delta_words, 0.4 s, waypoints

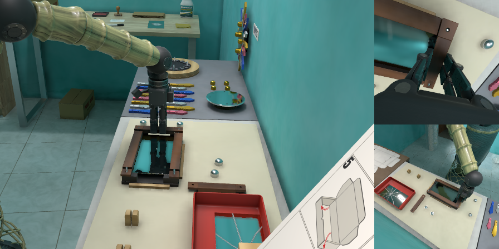R -75 622 1213, 1 100 0, 3 0 100, 27. Base. Camera 694, 2 45 89, 100 -3 0

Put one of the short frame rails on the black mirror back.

R down 6 close 5 B500500500
